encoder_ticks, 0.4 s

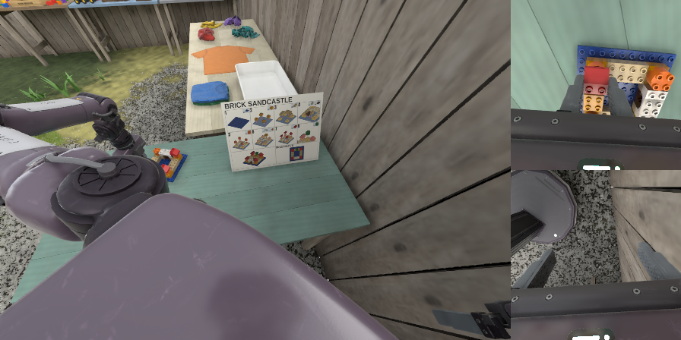R joints 159 67 -138 141 -84 28 110, 315 -266 286, 0 0 -100, 70 -71 0, 110. L joints 73 114 -106 78 -60 12 -5, 143 699 68, 0 0 -100, 88 47 0, 30. Torso joints 699. Base. Head 39 55. Camera 108 46 659, 44 36 -82, 63 -78 0
3858,2806,478,3647,1093,2368,3299,110,2882,3342,843,2941,1364,2189,1993,30,699,0,0,2048,2494,2679

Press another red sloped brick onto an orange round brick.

3855,2800,480,3647,1097,2370,3303,110,2884,3327,816,2927,1386,2197,1998,0,699,0,0,2048,2493,2678
